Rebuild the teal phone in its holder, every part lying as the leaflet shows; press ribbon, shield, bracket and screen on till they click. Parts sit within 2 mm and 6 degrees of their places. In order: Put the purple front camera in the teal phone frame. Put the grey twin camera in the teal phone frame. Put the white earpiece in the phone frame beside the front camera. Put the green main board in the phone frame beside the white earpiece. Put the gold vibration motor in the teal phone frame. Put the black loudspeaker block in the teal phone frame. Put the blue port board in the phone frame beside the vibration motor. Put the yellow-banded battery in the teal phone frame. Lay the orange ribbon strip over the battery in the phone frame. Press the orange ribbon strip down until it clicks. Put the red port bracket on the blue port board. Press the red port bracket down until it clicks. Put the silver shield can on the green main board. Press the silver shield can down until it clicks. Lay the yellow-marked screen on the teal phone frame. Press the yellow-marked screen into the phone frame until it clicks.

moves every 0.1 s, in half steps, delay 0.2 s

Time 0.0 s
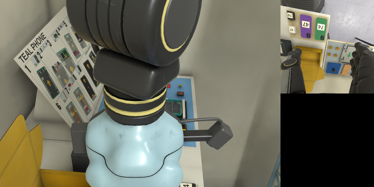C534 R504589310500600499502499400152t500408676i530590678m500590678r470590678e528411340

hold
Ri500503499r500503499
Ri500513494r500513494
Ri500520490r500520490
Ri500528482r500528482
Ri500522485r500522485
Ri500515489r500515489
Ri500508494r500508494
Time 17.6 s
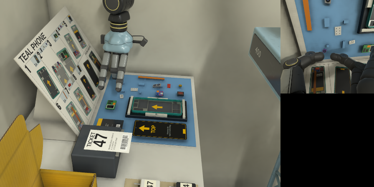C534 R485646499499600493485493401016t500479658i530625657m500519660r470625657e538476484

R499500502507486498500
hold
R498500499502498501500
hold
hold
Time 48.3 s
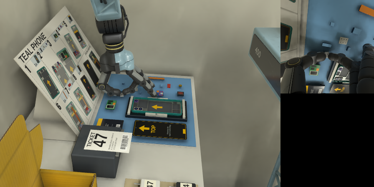C534 R489652476511599501599489511005t500484658i530610669m500512660r470609669e489500396

R511484484500430500500i500499500e520456502
R513496483500426500500i500495503r500495502e518462509
R511500484500424500500i500492504
R511500484500424500500
R511500484500426500500
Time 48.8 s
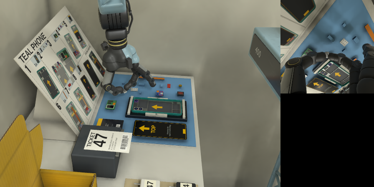C534 R492647472508599507577490562005t500484658i530607670m500512660r470600673e494488396

R513500483499428498500i500498501
R513500485499426498500e528458556
R511500484498428499500e532456570
R510500486500432500500e538458579
R510500486500436500500e539462588
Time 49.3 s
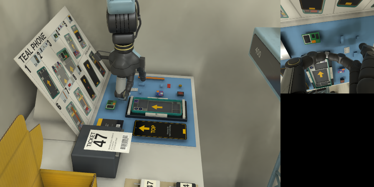C534 R494647468502599510520489597005t500484658i530601673m500512660r470599674e501476407

R510500486498440499500e542466593
R508500488498442501500e543472596
R510500488498444501500e546480594
R510500486498440499500e547484597
R510500488498438499500e544490585
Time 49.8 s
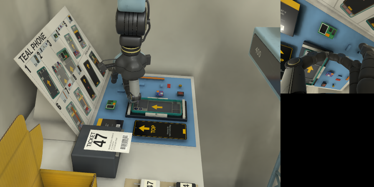C534 R496647465496599510465489593005t500484658i530600673m500512660r470599674e511467429

R510500488498436499500e538494571
R510500486498430499500e534496562
R511500484498426499500e529498552
R510502486498428501500e524500540
R508500486498436501500e518500530
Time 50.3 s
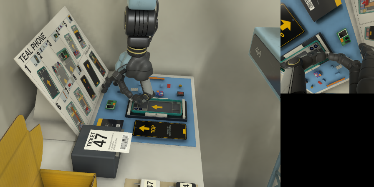C534 R499646461492599507418489556005t500484658i530600673m500512660r470599674e522464450

R508500488498442499500e514500523
R507504491500460500500e509504519
R504510495500478500500
R501508498498490499500
R500504500
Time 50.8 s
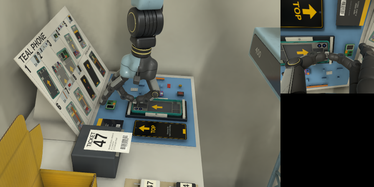C534 R501647458489599502401489511005t500484658i530600673m500512660r470599674e526464457

hold
hold
hold
R502502501
R504506501501500502500
R504506501
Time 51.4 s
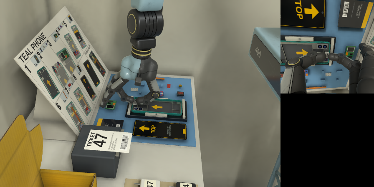C534 R501648458490599501401490509005t500484658i530600673m500512660r470599674e526465458

R504504501
R500502500
hold
R500500500
hold
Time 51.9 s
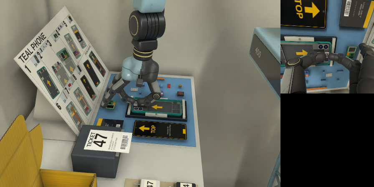C534 R501649458489599501401489508005t500484658i530600673m500512660r470599674e527466461

hold
hold
Rt500502499m500497499
Rt500501500m500499500
Rt500499500m500501500
hold
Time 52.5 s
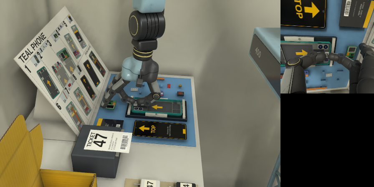C534 R501649458489599501401489509005t500484658i530600673m500512660r470599674e527466461

Rt500498500m500502500
Rt500496500i500508496m500504500r500508496
Rt500497500i500513493m500504500r500512493
Rr500512493
Ri500506496
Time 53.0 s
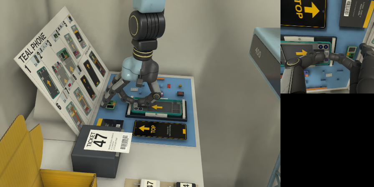C534 R501649458489599501401489509009t500482658i530604672m500515660r470603672e527466461

hold
hold
hold
R500486500500502500500t500497500i500504497m500503500r500504498
R496474501500510500500t500494500i500508494m500507500r500508495
R487472501499530498500t500491500i500509493m500510500r500509493
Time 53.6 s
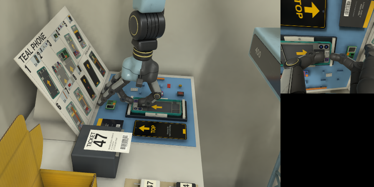C534 R501649458489599501401489509013t500481658i530613666m500517660r470613666e527466461

R477478502499550496500t500489501i500508494m500511500r500506494
R470488502499560496500t500488500i500505496m500511500r500505496
R468494503499562496500t500490500i500503497m500509500
R470498504499564496500r500505496e453508411
R468500503499564496500r500505496e453514410
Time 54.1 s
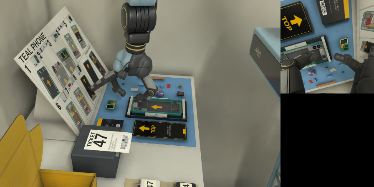C534 R497644459492600503411491545039t500468658i530624658m500530660r470620661e523462447

R472500504499564496500i500501499r500503497e452520407
R469500506497568497500t500499500e453526403
R465500505497572497500e456532406
R465500505497572497500r500503497e461534418
R467500505498570499500e467532434
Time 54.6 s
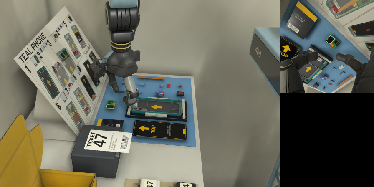C534 R489644460498600503453497588048t500463658i530625657m500534661r470622659e511466424

R474502505498560499500e473530455
R479506502498546499500e481526474
R487514502498528499500e486520490
R494518500499514502500e489516501
R500512500e494508505
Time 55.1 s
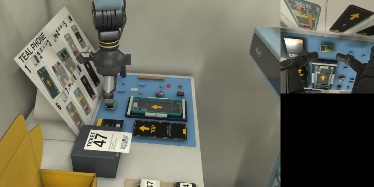C534 R481644461500600500506500600048t500463658i530625657m500534661r470622660e503474408

Re499500504
R500500500
hold
hold
hold
R502508499
